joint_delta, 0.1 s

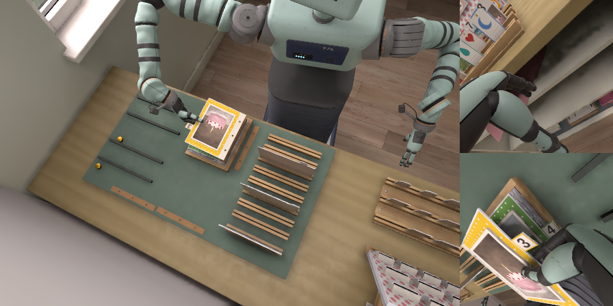R joints 87 116 -104 114 -37 62 -123, 396 -335 868, 16 99 -6, -3 -6 -100, 0, tips 14 30 105, 18 42 105, 3 43 105. L joints -35 43 22 143 58 -66 35, 287 383 721, -1 0 -100, -100 0 1, 81, tips 13 10 103, 18 -89 104, 3 -90 105. Torso joints 140. Base. Camera 839 -5 1832, -34 -19 -92, -26 96 -10

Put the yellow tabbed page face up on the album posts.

R494492494497507489493501t502514495i499494497m500496498
